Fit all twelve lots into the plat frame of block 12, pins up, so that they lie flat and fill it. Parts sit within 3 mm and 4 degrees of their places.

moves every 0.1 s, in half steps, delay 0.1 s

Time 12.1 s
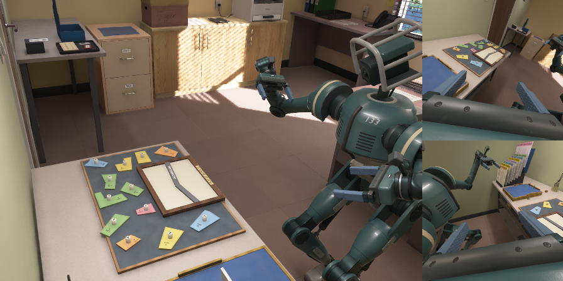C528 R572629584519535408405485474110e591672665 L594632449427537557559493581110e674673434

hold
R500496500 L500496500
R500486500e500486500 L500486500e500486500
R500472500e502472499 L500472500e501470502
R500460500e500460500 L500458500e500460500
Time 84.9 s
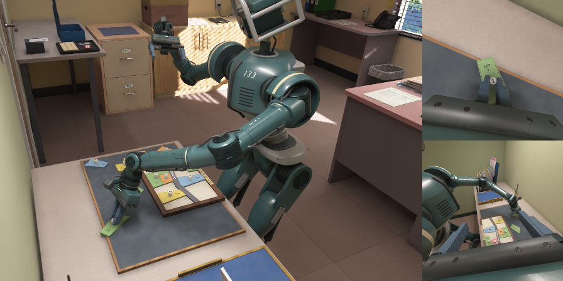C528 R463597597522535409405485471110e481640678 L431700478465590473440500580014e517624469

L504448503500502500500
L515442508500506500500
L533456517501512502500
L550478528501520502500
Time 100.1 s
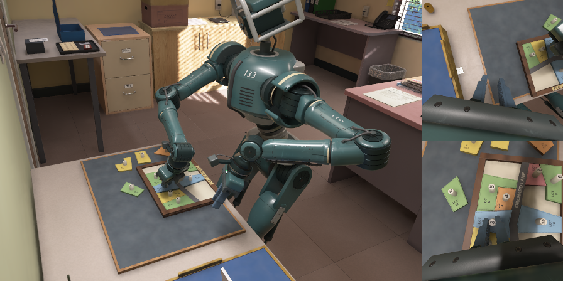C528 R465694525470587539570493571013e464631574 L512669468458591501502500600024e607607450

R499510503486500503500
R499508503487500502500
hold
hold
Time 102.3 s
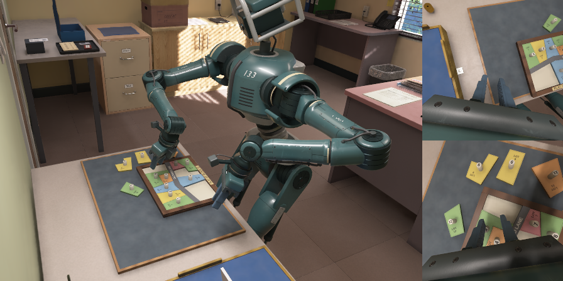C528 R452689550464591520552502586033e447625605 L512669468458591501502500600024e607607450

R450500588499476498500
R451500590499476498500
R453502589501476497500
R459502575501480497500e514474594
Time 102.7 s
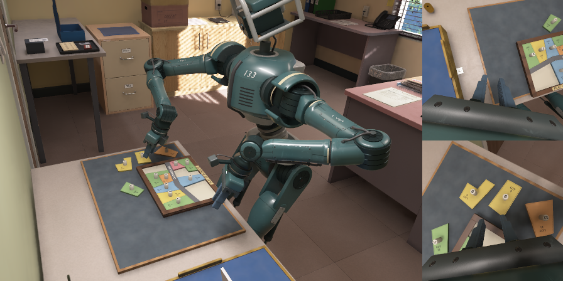C528 R441689571462592513534501594033e445620630 L512669468458591501502500600024e607607450

R467504559502484499500
R481510537500490500500
R490516516500496500500
R496514506
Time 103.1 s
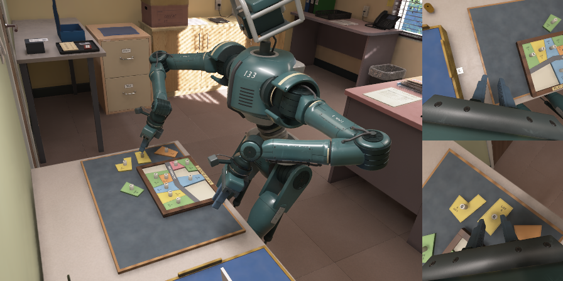C528 R435690582462592509524501597033e448617647 L512669468458591501502500600024e607608450

R498510501 L500500500
hold
R500502500
hold
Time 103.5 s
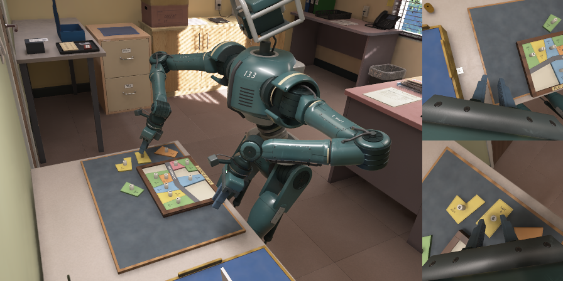C528 R435692582462592509524501597033e448617647 L512669468458591501502500600024e607608450

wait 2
R498510501
R498520501499500498497
R496526502
R496526502498500501497
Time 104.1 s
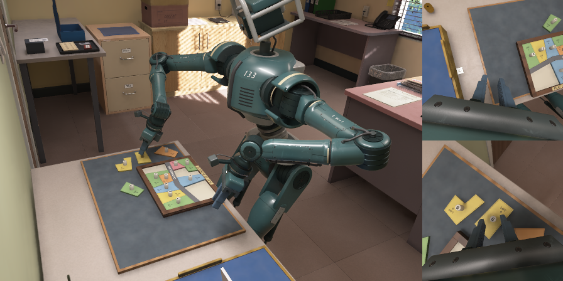C528 R434694582462592509524501597030e448618647 L512669468458591501502500600024e607608450

R498520501
R497512499500500500500
hold
hold
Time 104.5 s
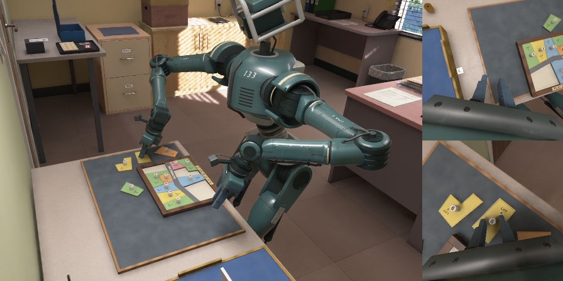C528 R434699583462592509524501597027e449621647 L512669468458591501502500600024e607608450

R500500500500500500479
hold
hold
hold
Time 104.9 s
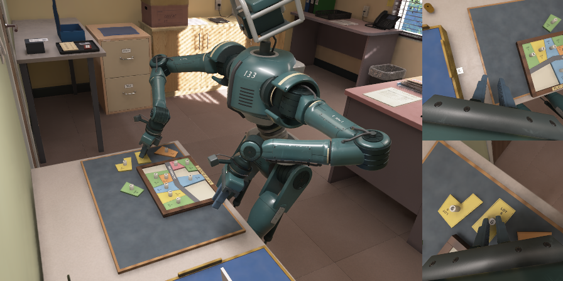C528 R434699583462592509524501597014e449621646 L512669468458591501502500600024e607608450

hold
hold
R500484500
R500466500
R500450500500498500500
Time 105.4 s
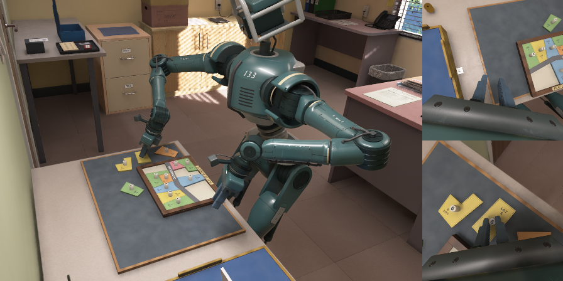C528 R434698583462592509524501597013e449620647 L512669468458591501502500600024e607608450

R501442497500494500500e499468512
R504456491502486499500
R510480488502478499500
R512494483502470499500
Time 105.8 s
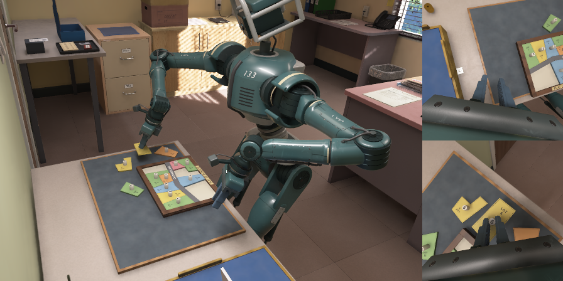C528 R434687582462592507519501598013e449615649 L512669468458591501502500600024e607607450

R512498480502466499500
R514500479502464499500
R512500480502464499500
R512500480501466497500
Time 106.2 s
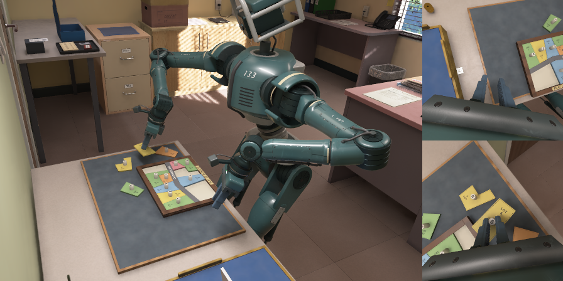C528 R437686577462592498494499600013e448614649 L512669468458591501502500600024e607607450

R515500481501466497500e499492498
R515500481502464499500e498490496
R514500479503464501500
R512500480502464499500
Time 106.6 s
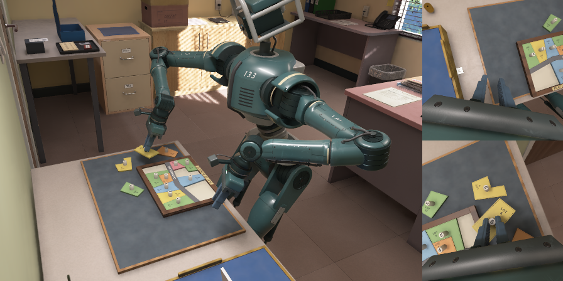C528 R440686573464593489467498594013e448612649 L512669468458591501502500600024e607608450

R512500480500464500500
R512500480500464500500
R512500480503464501500
R512500480503466501500
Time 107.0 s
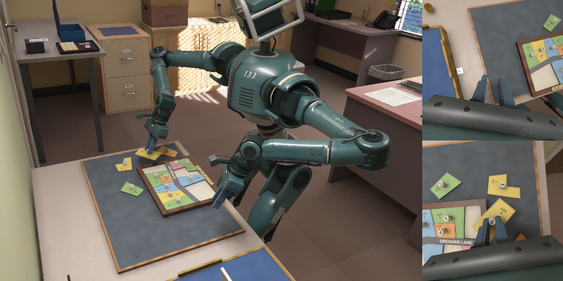C528 R443686569468593481442497581013e448612649 L512669468458591501502500600024e607608450

R514500479502466499500e496490488
R514500479502464499500e496490493
R514500479501464502500e496490493
R513500482501466502500
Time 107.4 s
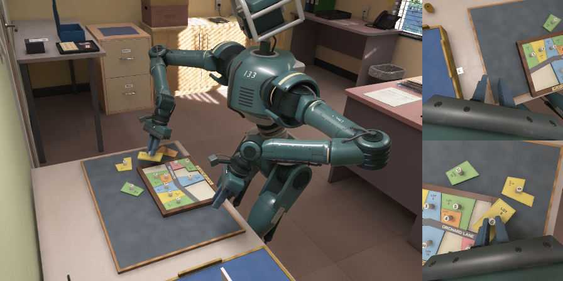C528 R446686564474593475422495563013e447610647 L512669468458591501502500600024e607607450

R513500482503466501500
R514502479502464499500
R514504479500466500500
R511508486501472502500
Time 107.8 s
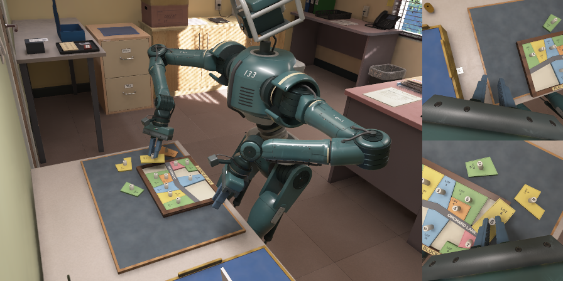C528 R449686559482593469407494536013e446609644 L512669468458591501501500600024e607607449

R508514489501478502500
R505522493500486500500
R503524496
R502518499
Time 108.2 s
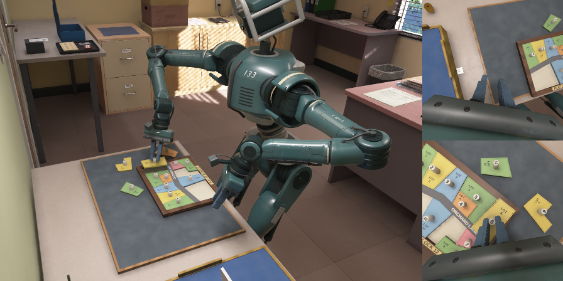C528 R451689557486593467403493523013e446610642 L512669468458591501502500600024e607607449

R500510500500500500500
hold
hold
R500500500
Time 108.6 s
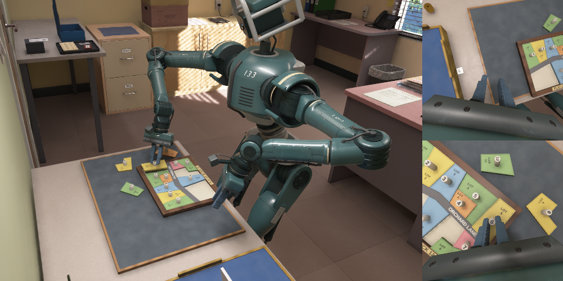C528 R451692557486593467403493522013e446612642 L512669468458591501502500600024e607607449

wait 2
R500504500
R500506500
R500508500
R500506500
R502504499
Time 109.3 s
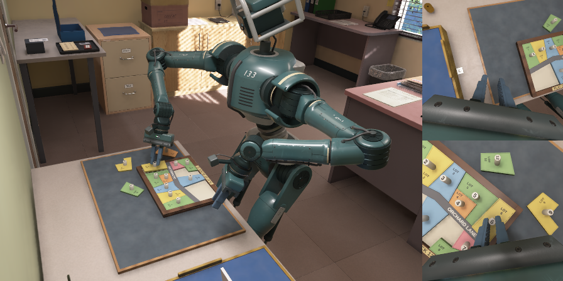C528 R451693557486593467403493522013e446612641 L512669468458591501502500600024e607607449

R504502498
R504502498
R504502498
R502504499496500497500
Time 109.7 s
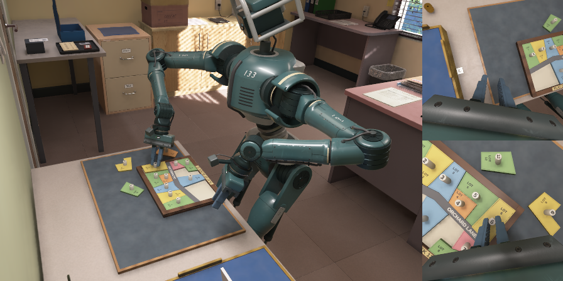C528 R451694556486593467403493522013e446613641 L512669468458591501502500600024e607607449

R501508502494500492500
R499510503493500490500
R499508503494500492500e503498514
R501504502495500496500e501496506
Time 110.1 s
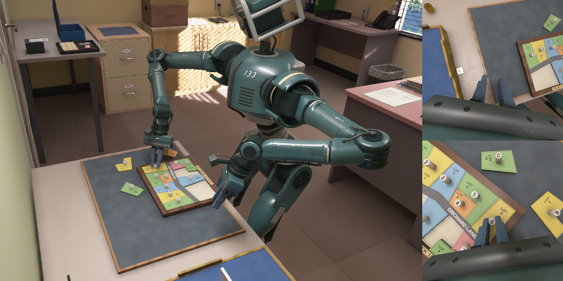C528 R451695556490593464403498523013e447614643 L512669468458591501502500600024e607607449

hold
R500502500
hold
R500502500500500500510
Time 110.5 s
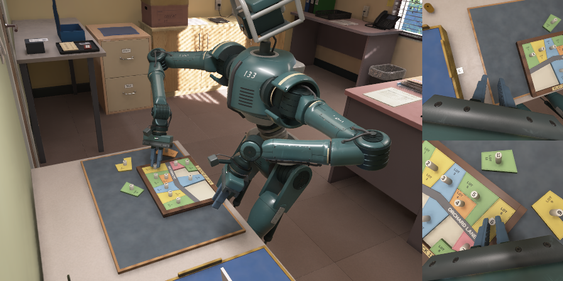C528 R451696556491592462403500523013e447613644 L512669468458591501502500600024e607608450

hold
hold
hold
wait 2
R500484500
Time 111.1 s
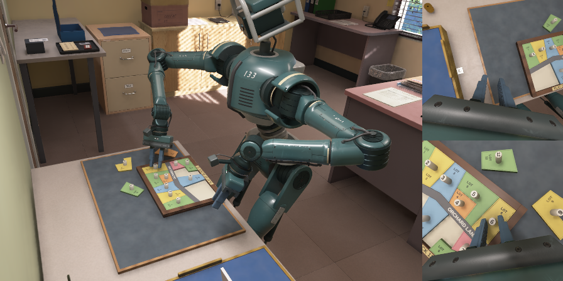C528 R451696556491592462403500523023e447613644 L512669468458591501502500600024e607608450

R498470501
R495466503
R487470505500498500510
R467482510500494500500
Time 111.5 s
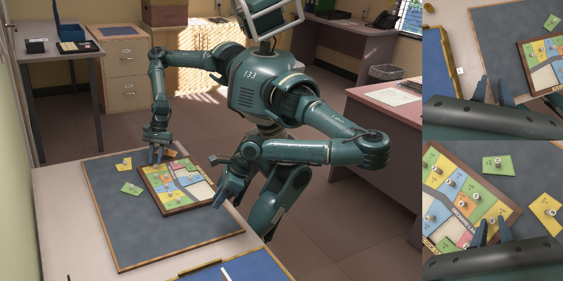C528 R451691557491592461403500523023e447611645 L512669468458591501502500600024e607608450

R448494517500492500500
R435500522500492500500
R425502525498490501500
R421502526498488501500
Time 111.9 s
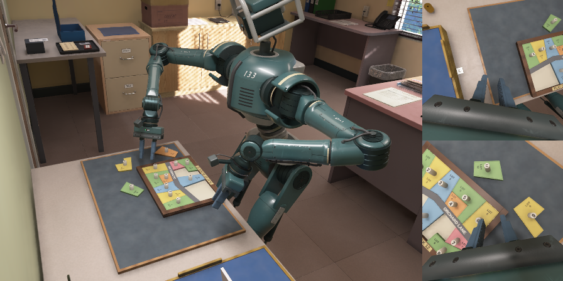C528 R440688560493592461402500518033e448608649 L512669468458591501502500600024e607608450

R423500526497488499500
R434502520500490500500
R447506516500492500500
R467510510
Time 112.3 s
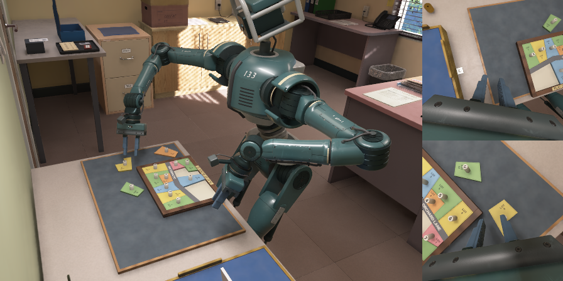C528 R424689566496591459400500510033e449609652 L512669468458591501502500600024e607608450

R485514505e498500496
R496514502
R499510498
R500506500500498500500
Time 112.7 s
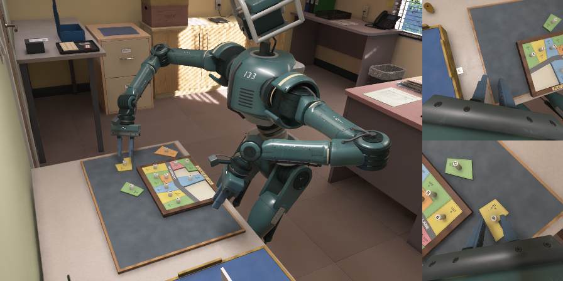C528 R419691567497591459400500508033e449610651 L512670468458591501502500600024e607608450

hold
hold
hold
hold
R499508498
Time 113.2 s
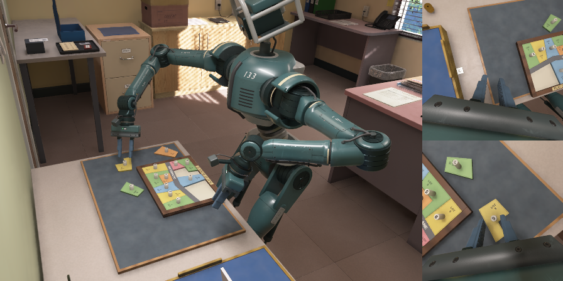C528 R419692567497591459400500507033e449610651 L512669468458591501502500600024e607608450

R498518496498502501497
R497524495
R497524495501500502497
R500520496
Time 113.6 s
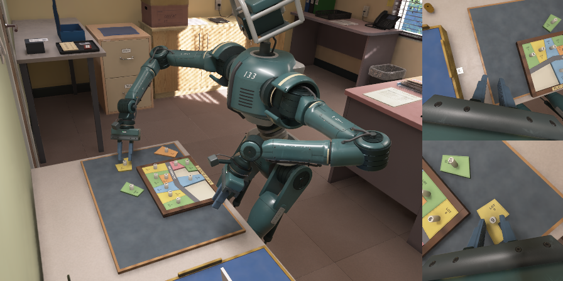C528 R418697566497591459400500508027e448612649 L512669468458591501502500600024e607608450

R499512498
hold
hold
R502500499497500499479
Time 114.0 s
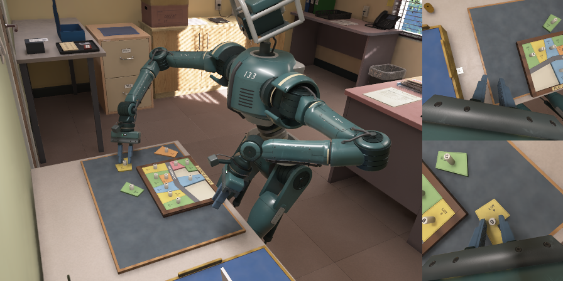C528 R418698566496591459400499508027e448613648 L512669468458591501502500600024e607608450

hold
R500500500500500500500
hold
hold
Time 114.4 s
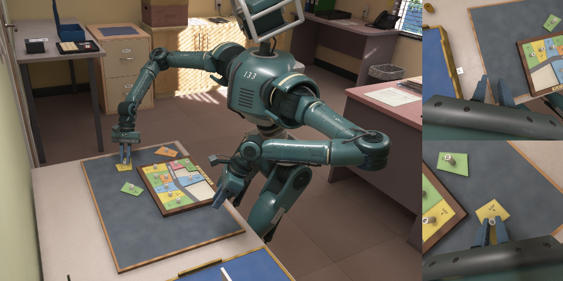C528 R418698566496591458400500508013e448613648 L512669468458591501502500600024e607608450

hold
R500482500
R500464500
R503450501500502500500
R509448500500506500500
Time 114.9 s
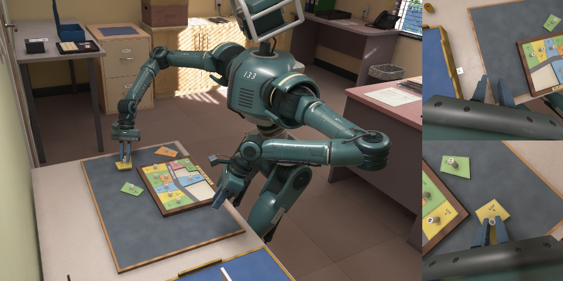C528 R418694566496591458400500508013e448612649 L512669468458591501502500600024e607608450

R520462495501516502500
R534484492503524501500
R545498491501530502500
R550500488501536502500
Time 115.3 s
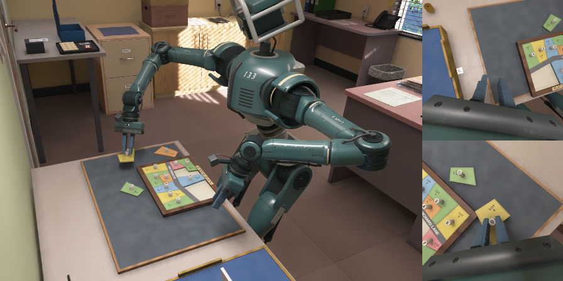C528 R423686565491591460402499519013e449607652 L512669468458591501502500600024e607608450

R554500488501538502500e494494488
R554500486501538502500
R552500487501538502500
R554500488501538502500
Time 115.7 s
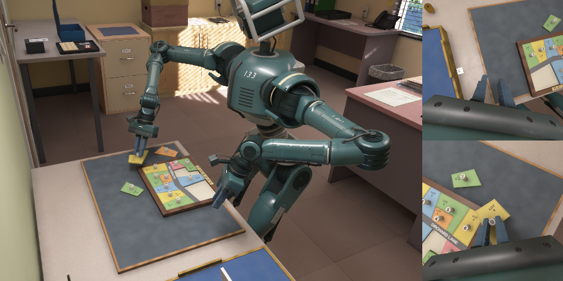C528 R435686562479591464411497545013e448606650 L512669468458591501502500600024e607608450

R553498489501538502500
R554498486502538499500
R554498486502538499500
R554500488501538502500e487518439
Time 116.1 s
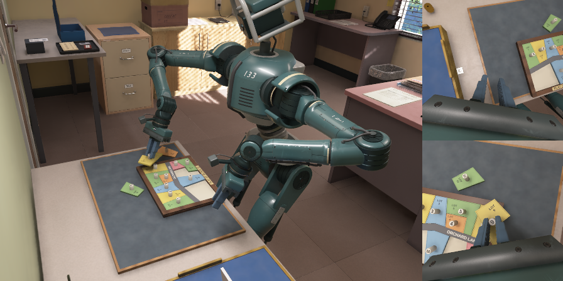C528 R447686559470591473427496568013e446611642 L512669468458591501502500600024e607608450

R554502488501538502500e490520431
R553500489502538499500e493520429
R552500487502538499500
R554500486503538501500
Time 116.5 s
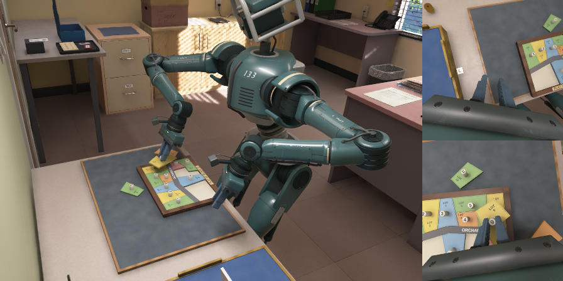C528 R459686557463591484450495586013e444615627 L512670468458591501501500600024e607608450

R554500488503538501500
R553500489502536499500
R553500489502536499500
R552502487502536499500e518520430
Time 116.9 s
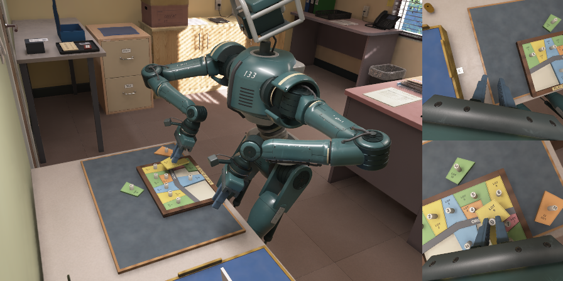C528 R471686554460591497476493597013e445622611 L512669468458591501502500600024e607608450

R544508489502530499500e515498436
R532516493502522499500e512490449
R519520497500514500500e509494469
R508522498e505498484
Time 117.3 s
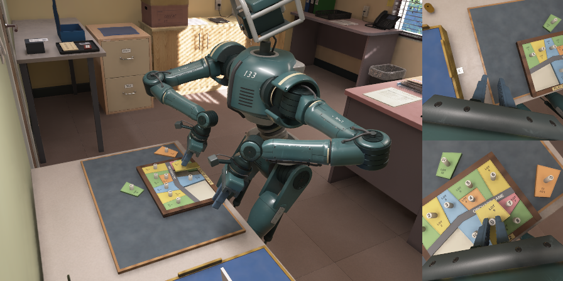C528 R481689551460592508500492600013e449624596 L512670468458591501502500600024e607608450

R502518499e502500495
R500510500
hold
R500502500
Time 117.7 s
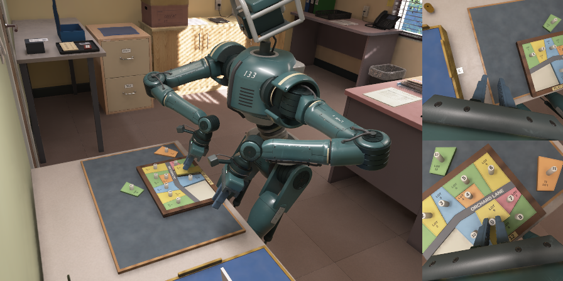C528 R482692551461592508501492600013e450624595 L512669468458591501502500600024e607608450

hold
hold
R500500500500502500500
hold
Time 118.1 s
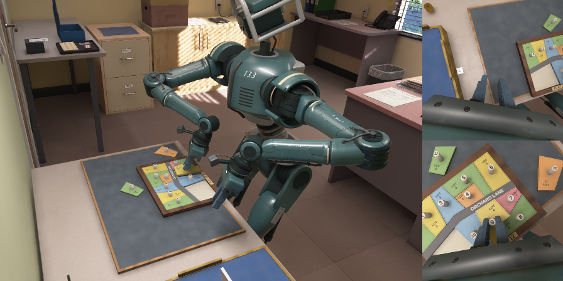C528 R482692551461592508501492600013e450624595 L512669468458591501502500600024e607608450

R500500500500500500500
hold
hold
R499502503
R498506505
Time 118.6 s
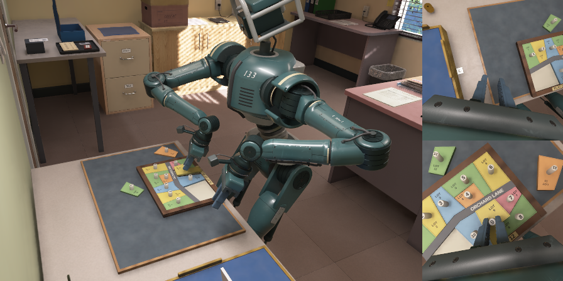C528 R482692551461592508502492600013e450624595 L512669468458591501502500600024e607608450

R500508504
R500506500
hold
R498502496
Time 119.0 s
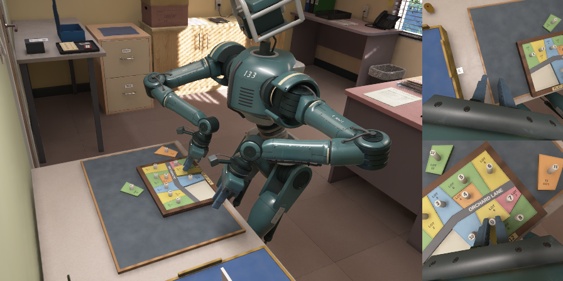C528 R481694552461592508502492600013e450625596 L512669468458591501502500600024e607608450

R500502496
R500502496
R499504498496500500500
R501508502492500502500
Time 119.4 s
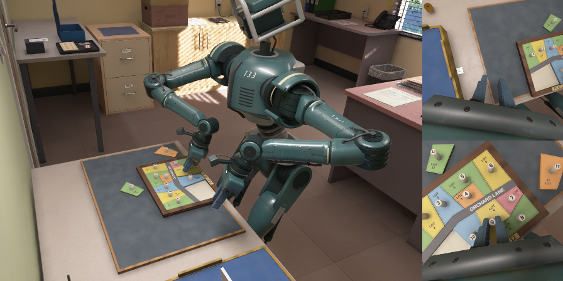C528 R481694551461592508502492600013e450625595 L512669468458591501502500600024e607608450

R500508504488502504500
R502508504488500504500
hold
hold
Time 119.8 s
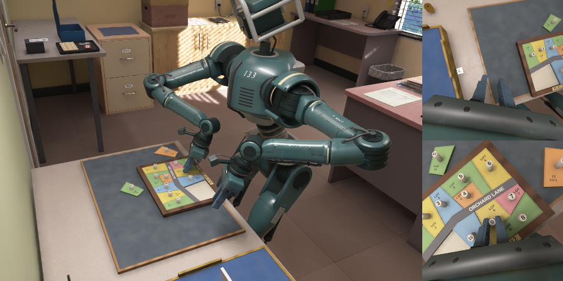C528 R481696552458591501502500600013e450626597 L512669468458591501502500600024e607608450

hold
R500500500500500500510
hold
hold
hold
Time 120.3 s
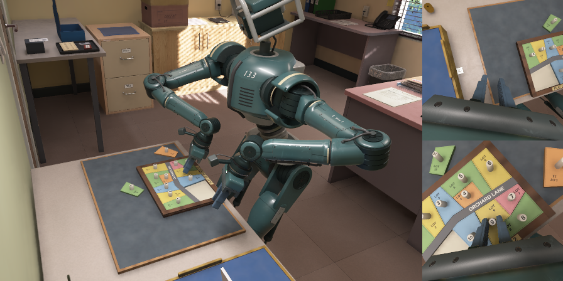C528 R481696552458591501502500600023e450627597 L512669468458591501502500600024e607608450

hold
hold
R500486500
R498472501
R492466497500498500500
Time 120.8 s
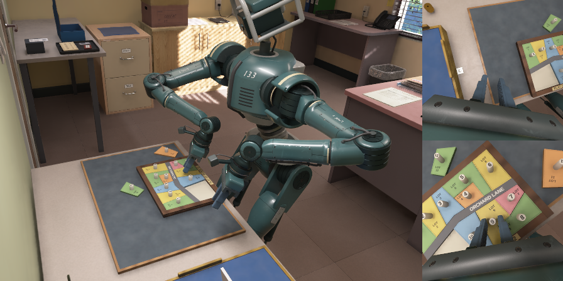C528 R481694552458591501502500600023e449626597 L512669468458591501502500600024e607608450

R485470492500494500510
R465482480500486500500
R443494466500478500500
R425500458500470500500e486464530
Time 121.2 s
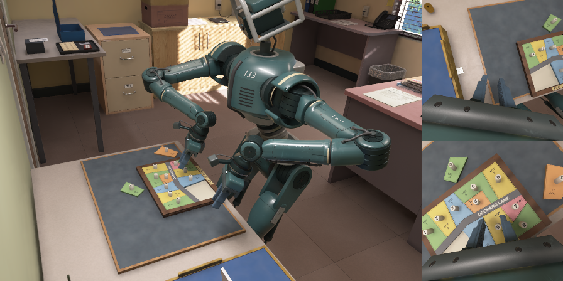C528 R475689548458591497494500600033e447621600 L512669468458591501502500600024e607608450

R413502452500466500500e488462529
R409502450498464501500e492470524
R411500449498464501500
R411500449500464500500
